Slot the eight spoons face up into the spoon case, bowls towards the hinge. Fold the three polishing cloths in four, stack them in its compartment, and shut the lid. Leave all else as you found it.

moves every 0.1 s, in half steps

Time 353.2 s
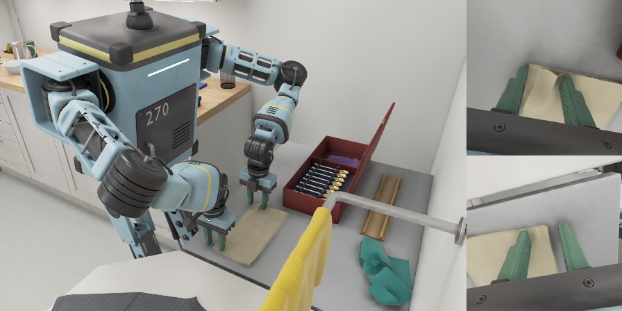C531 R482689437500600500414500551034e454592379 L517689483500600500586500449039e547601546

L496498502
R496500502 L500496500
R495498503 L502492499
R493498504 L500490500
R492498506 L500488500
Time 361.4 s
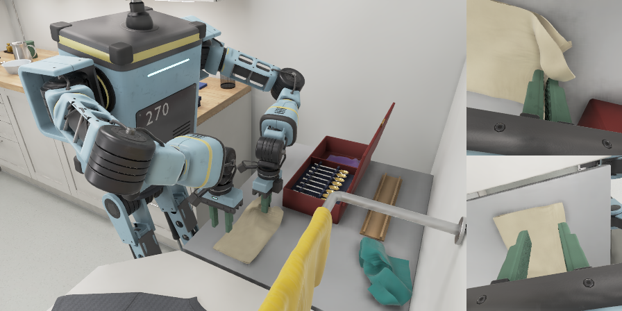C531 R488668434500600500414500551034e452578376 L523683471497600495551506586004e545607545

L500474500506500495500
L500478500507500496500
L500482500
L500486500504500498500
L501492502
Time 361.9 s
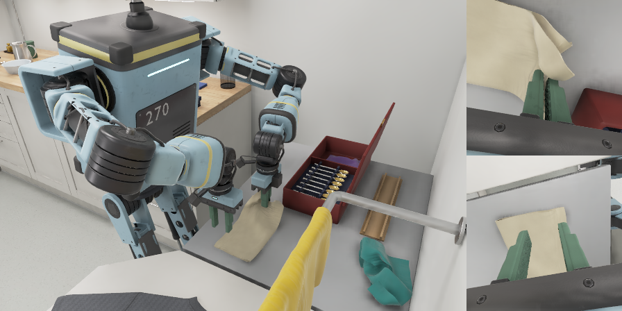C531 R488668434500600500414500551034e452578376 L522678471500600500551500586004e545604542

L500496500
hold
L500500500
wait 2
L500494500
L499488503
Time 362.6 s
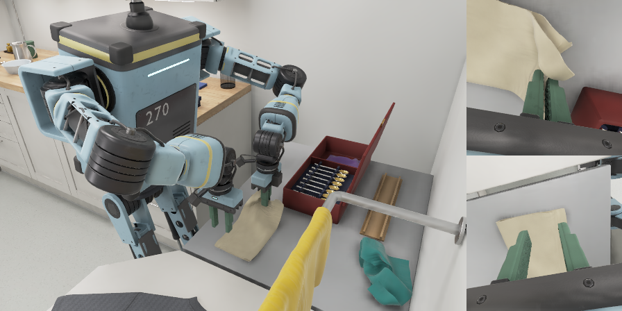C531 R488668434500600500414500551034e452578376 L523677471500600500551500586004e546603542

L500478504
L502468504
L503458505
L499452507
L499446507e510468506
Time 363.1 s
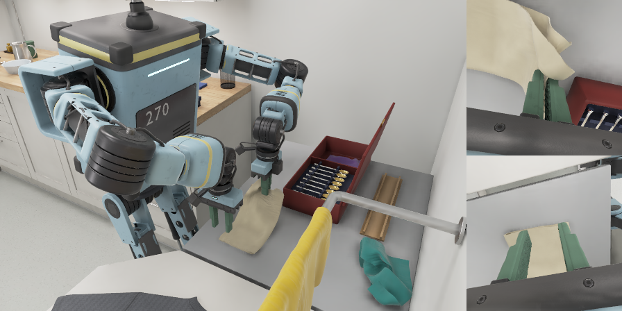C531 R488668434500600500414500551034e452578376 L523666473500600500551500586004e547599544

L502444508e510464506
L502444508
L502444508
L502444508
L502444508
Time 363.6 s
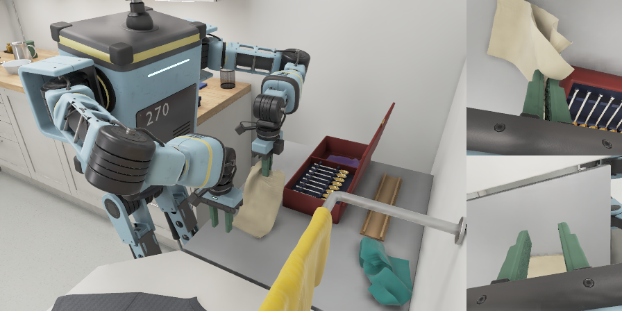C531 R488668434500600500414500551034e452578376 L523652475500600499551500586004e549590547

L503446510
L504448513
L509450518
L511450521
L515452526
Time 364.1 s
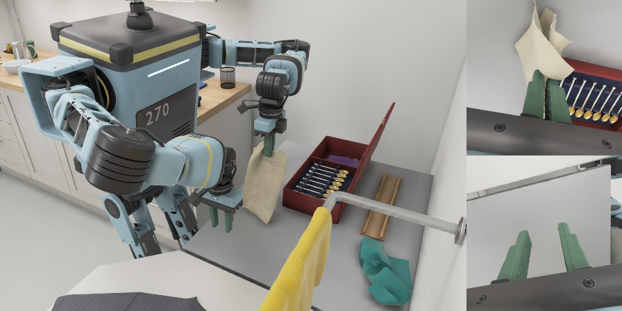C531 R488668434500600500414500551034e452578376 L525636480500600499551500586004e550583552

L516456528e500470531
L518458531
L518456531
L518456531
L521458532
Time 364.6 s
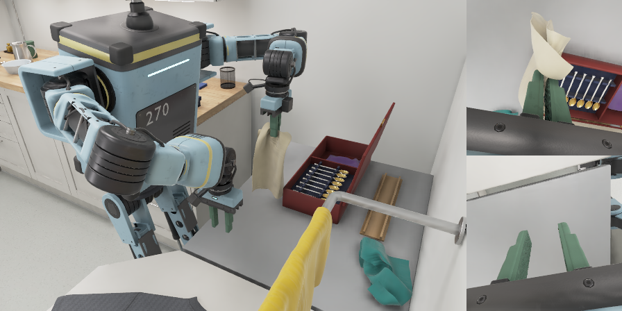C531 R488668434500600500414500551034e452578376 L530624489500600499551500586004e550576562

L524464535
L527470536
L531476536
L537482538
L542490539
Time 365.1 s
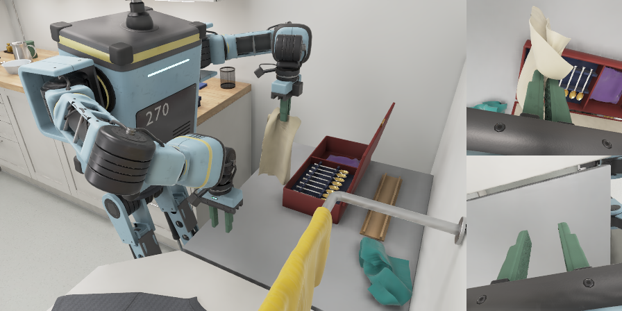C531 R488668434500600500414500551034e452578376 L537617498500600500551500586004e547573574

L542494539
L545496540
L546496542
L546496542e484494539
L545496540
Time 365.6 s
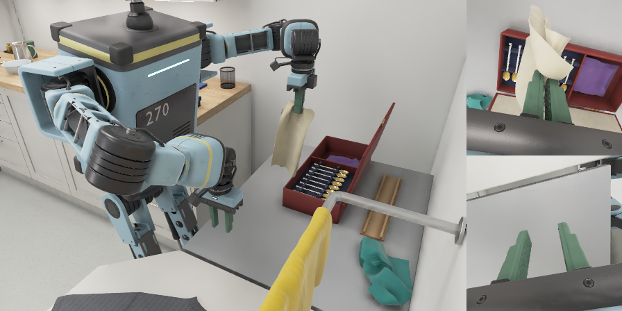C531 R488668434500600500414500551034e452578376 L551616511500600500552500586004e543573585

L545496540
L546496542
L546496542
L546496542
L544496543
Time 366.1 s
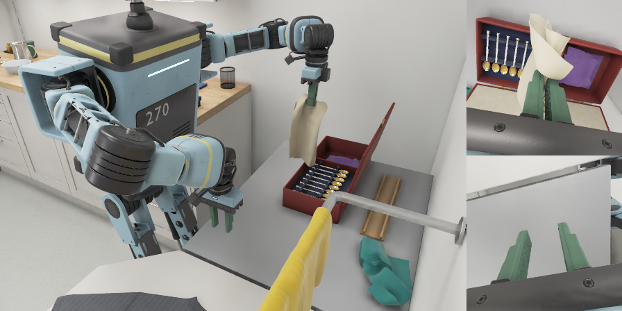C531 R488668434500600500414500551034e452578376 L564614523500600500552500586004e539574593

L546496542
L544496538
L544498538
L543500537
L542500535
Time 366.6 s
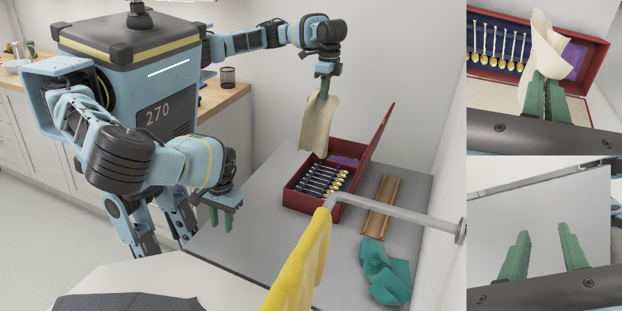C531 R488668434500600500414500551034e452578376 L576614533500600500552500586004e537574597

L540500531
L539502530
L539504530e498494501
L539506530
L538504528
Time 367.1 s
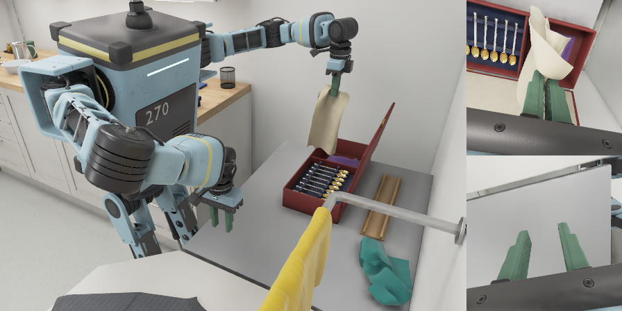C531 R488668434500600500414500551034e452577376 L587615542500600500551500586004e536574598

L538506526
L538504528
L539504530
L538504528
L538504526
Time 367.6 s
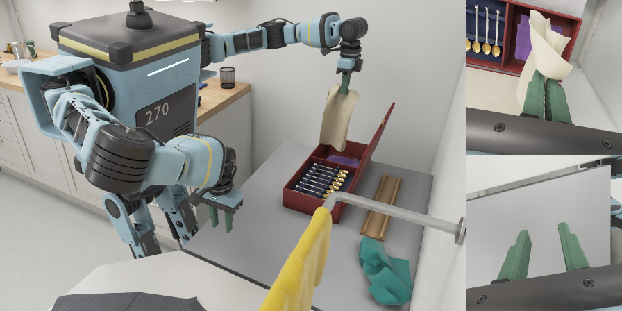C531 R488668434500600500414500551034e452578376 L596616549500600500551500586004e537575596

L538504526
L536504527
L529502523
L524502517
L517502512
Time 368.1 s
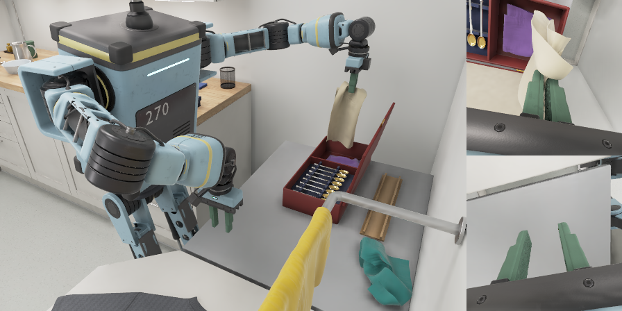C531 R488668434500600500414500551034e452578376 L605617556500600500551500586004e539575593

L511500508
hold
hold
L500500500
hold
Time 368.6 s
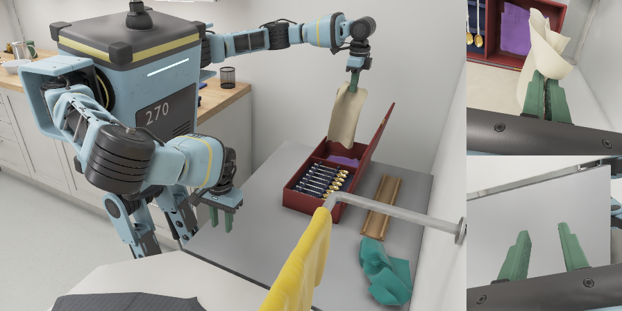C531 R488668434500600500414500551034e452578376 L606617557500600500551500586004e540575592

hold
hold
hold
hold
hold
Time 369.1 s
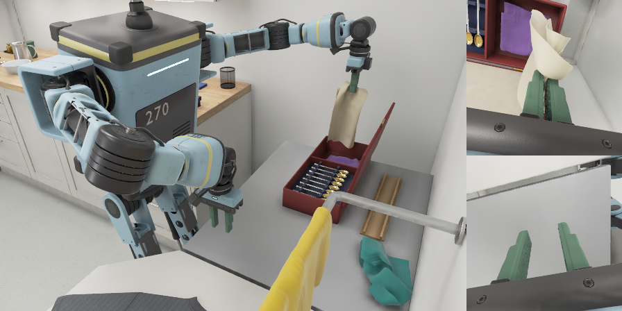C531 R488668434500600500414500551034e452578376 L606617557500600500551500586004e539575592

hold
hold
hold
hold
hold
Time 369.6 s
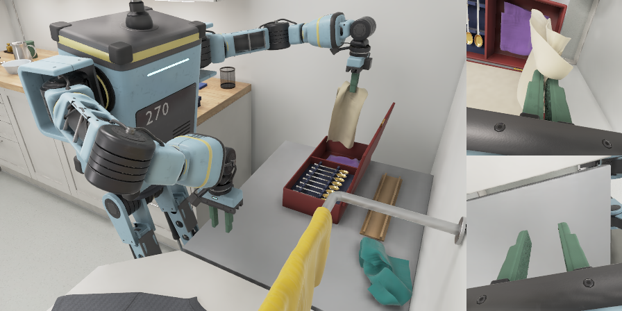C531 R488668434500600500414500551034e452578376 L606617557500600500551500586004e539575592

hold
hold
hold
hold
hold
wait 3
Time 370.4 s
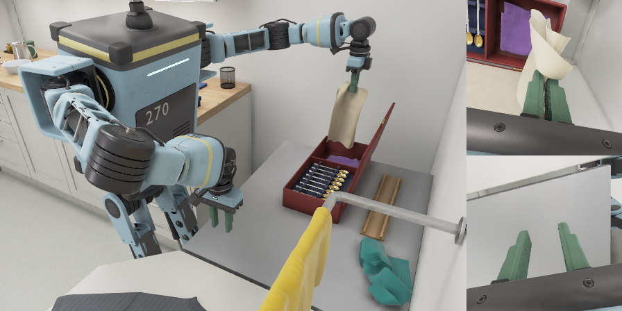C531 R488668434500600500414500551034e452578376 L606617557500600500551500586004e539575592

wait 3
L502500499
L504502498
L508504498
L510504497
L512504496
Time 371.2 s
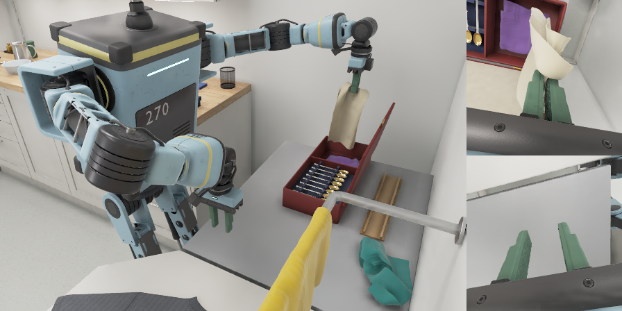C531 R488668434500600500414500551034e452578376 L608618556500600500551500586004e540575591

L514504497
L516506496
L517508494
L517508494
L516506496
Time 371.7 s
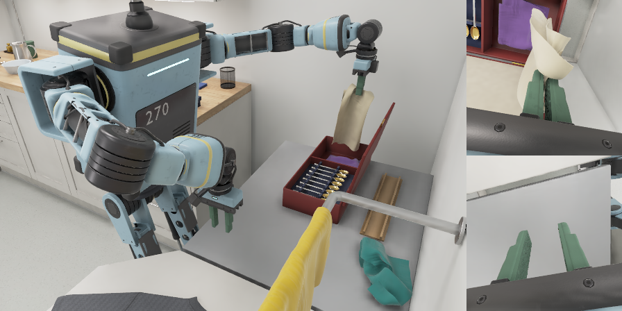C531 R488668434500600500414500551034e452578376 L612619555500600500551500586004e543575586

L516506496
L515508495
L512510496
L510512497
L507514496
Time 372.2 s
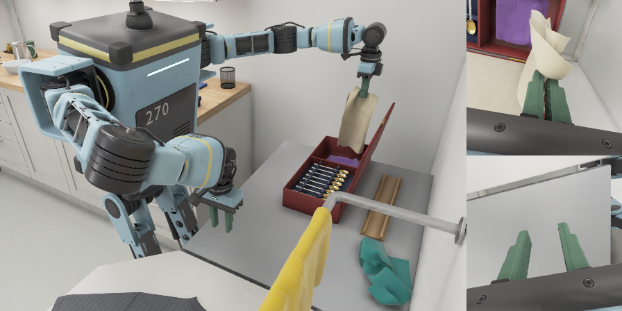C531 R488668434500600500414500551034e452578376 L616621554500600500551500586004e545576582

L504516498e502498499
L502518499
L500518500
L499516498
L498518496
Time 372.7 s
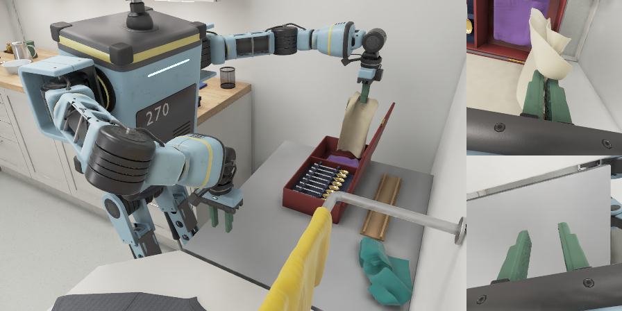C531 R488668434500600500414500551034e452578376 L616626554500600500552500586004e545577581

L495518494
L494516492
L493514490
L490514489
L489514487
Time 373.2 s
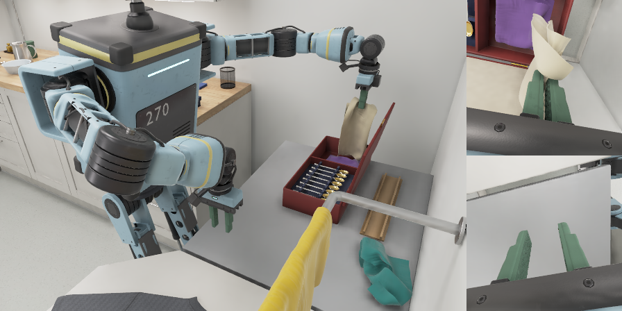C531 R488668434500600500414500551034e452578376 L615631552500600500551500586004e544579583

L489512487
L489510487
L490510489
L491510491
L495508494
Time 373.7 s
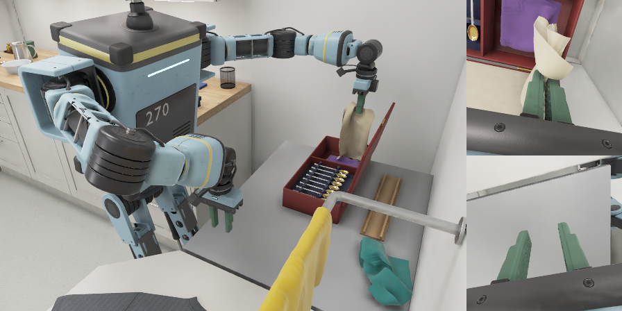C531 R488668434500600500414500551034e452578376 L612634548500600500551500586004e544580584

L496506496
L498504496
L499502498
hold
hold
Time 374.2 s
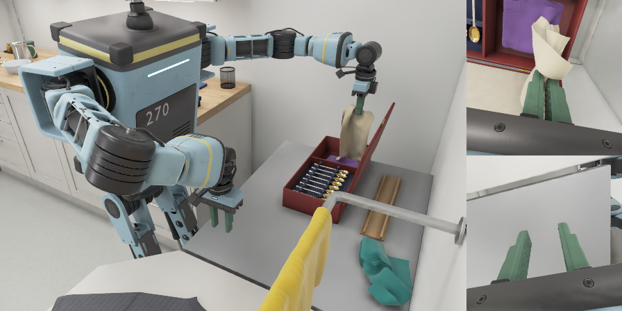C531 R488668434500600500414500551034e452578376 L611635547500600500551500586004e544580584

hold
L499500498
L496502497
L495504494
L494506492
L492510488
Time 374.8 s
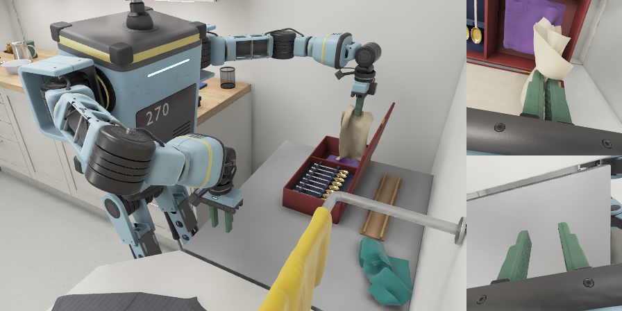C531 R488668434500600500414500551034e452578376 L610636546500600500551500586004e544581584

L490512485
L487512484
L487512484
L487514484
L487514484
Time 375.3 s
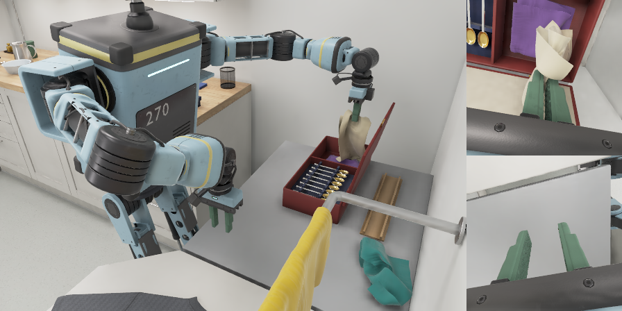C531 R488668434500600500414500551034e452578376 L607639542500600500551500586004e543582585

L487514484
L487514484
L490514485
L491514487
L489518487
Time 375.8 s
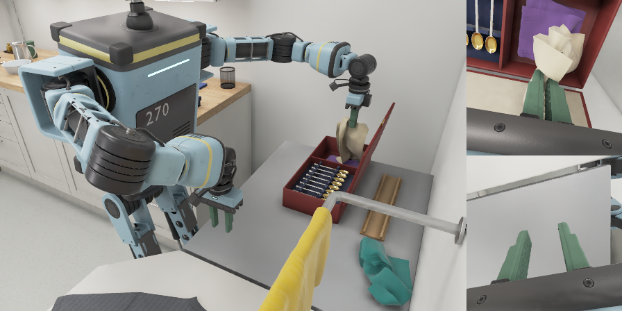C531 R488668434500600500414500551034e452578376 L604643538500600500552500586004e543584584

L489520487
L490520489
L491518491
L491518491
L493518490e501500497
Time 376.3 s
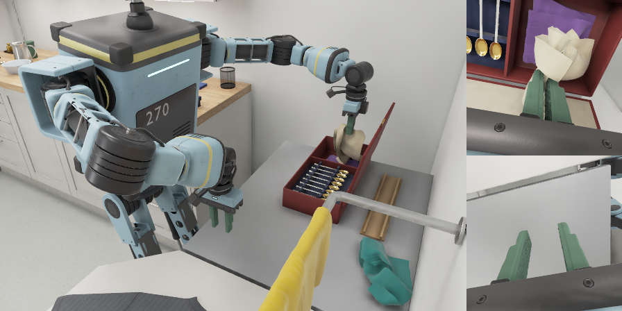C531 R488668434500600500414500551034e452578376 L601649534500600500551500586004e543586584

L494516492
L495510494
L496508496
L498506496
hold
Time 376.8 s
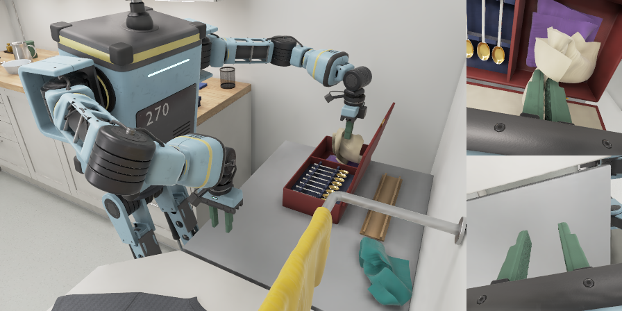C531 R488668434500600500414500551034e452578376 L600652533500600500551500586004e544586583

hold
hold
L501496502
L502494504
L504490504
L505488506
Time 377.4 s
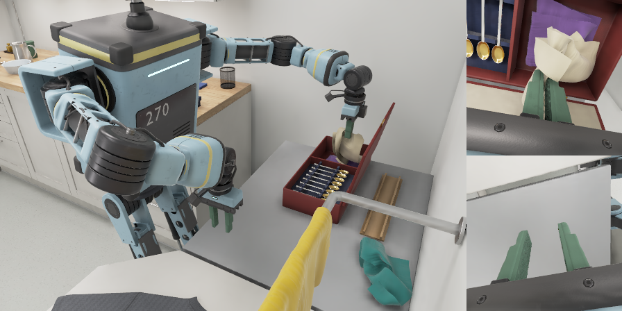C531 R488668434500600500414500551034e452578376 L600651533500600500552500586004e544586584

L506484508
L508480512
L509476513
L511476513
L511476513
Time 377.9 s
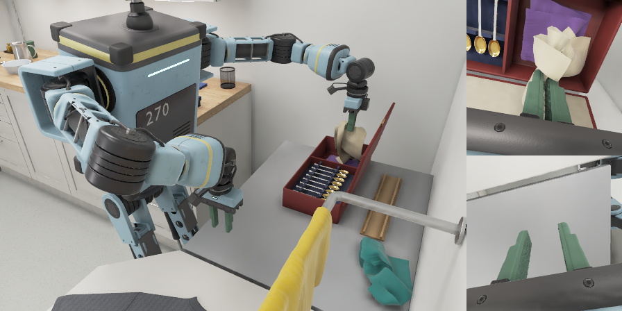C531 R488668434500600500414500551034e452578376 L603645536500600500552500586004e543584584

L511476513
L510476511
L507476510
L504476509
L505476506
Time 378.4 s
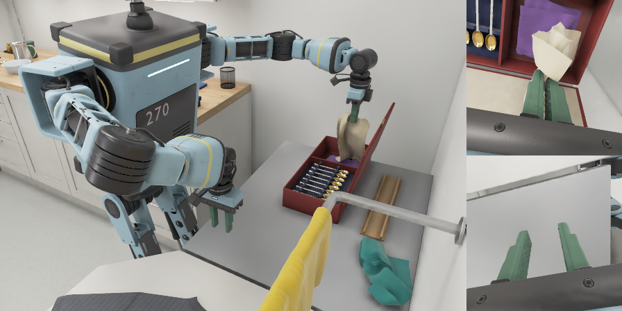C531 R488668434500600500414500551034e452578376 L605639539500600500551500586004e543582585

L504476503
L502476499
L499476498
L498476496
L498474496
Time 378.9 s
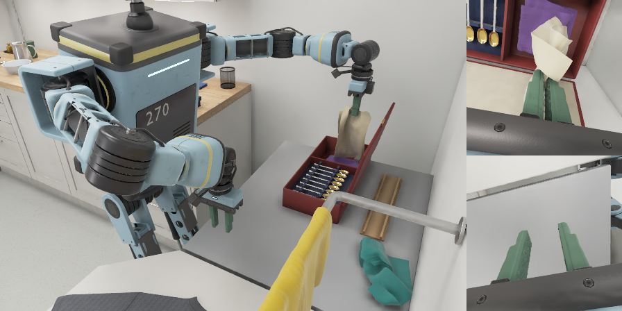C531 R488668434500600500414500551034e452578376 L605632539500600500551500586004e543580585

L498474496
L498476496
L498476496e501484497
L499476498
L499478498
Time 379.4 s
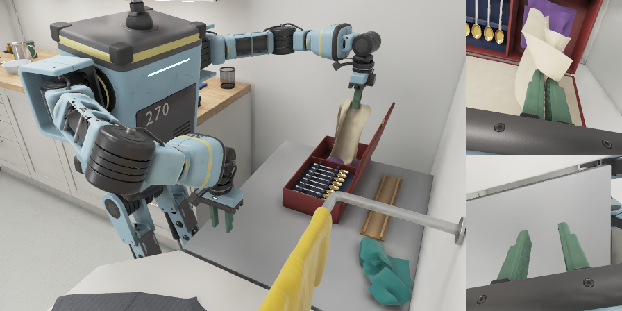C531 R488668434500600500414500551034e452578376 L605624539500600500551500586004e544576584

L498484496
L499486498
L499490498
L500492500
L500496500
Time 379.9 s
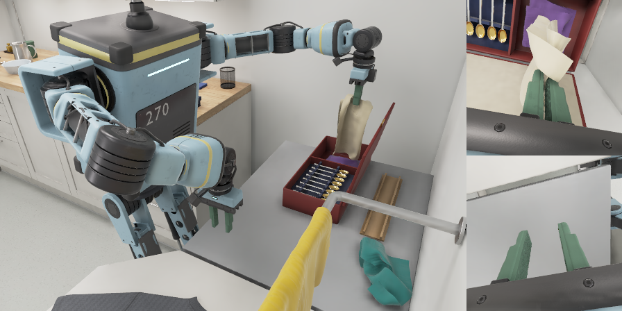C531 R488668434500600500414500551034e452578376 L605621538500600500552500586004e544575584

hold
hold
hold
hold
hold
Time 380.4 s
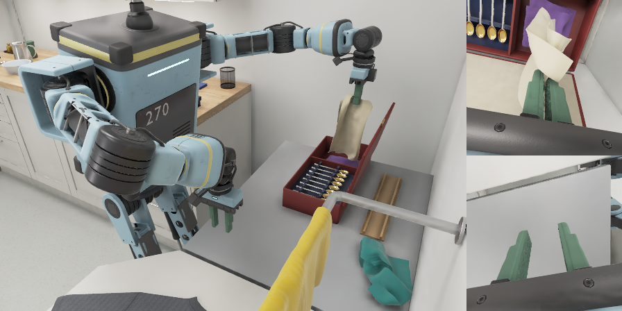C531 R488668434500600500414500551034e452578376 L605621538500600500551500586004e544575584

hold
hold
hold
hold
hold
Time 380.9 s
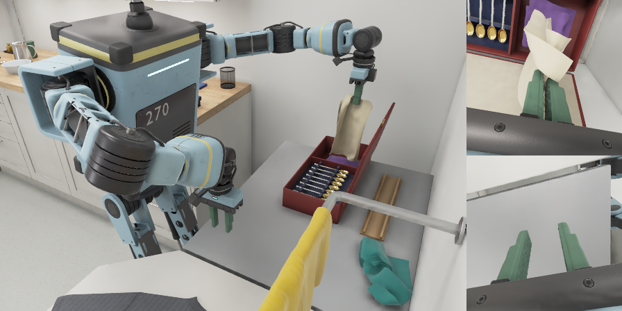C531 R488668434500600500414500551034e452578376 L605621538500600500551500586004e544575584

hold
hold
hold
hold
hold
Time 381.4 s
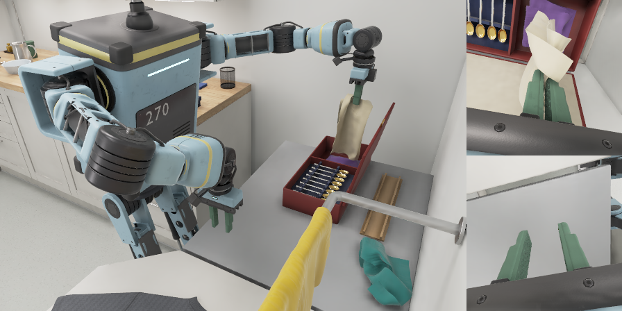C531 R488668434500600500414500551034e452578376 L605621538500600500551500586004e544575584

hold
hold
hold
hold
hold
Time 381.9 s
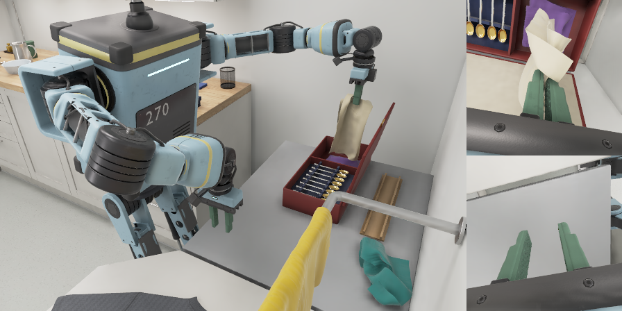C531 R488668434500600500414500551034e452578376 L605621538500600500551500586004e544575584

hold
hold
hold
hold
hold
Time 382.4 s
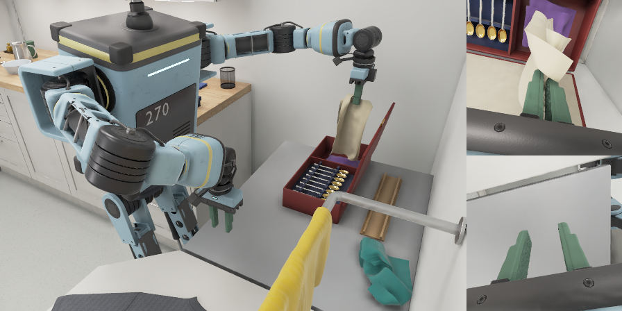C531 R488668434500600500414500551034e452578376 L605621538500600500551500586004e544575584

hold
hold
hold
hold
hold
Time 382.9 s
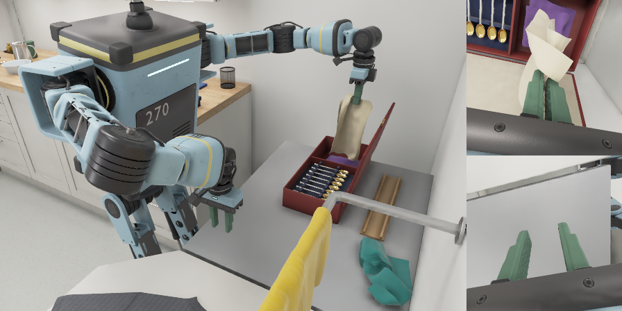C531 R488668434500600500414500551034e452578376 L605621538500600500551500586004e544575584

hold
hold
hold
hold
hold
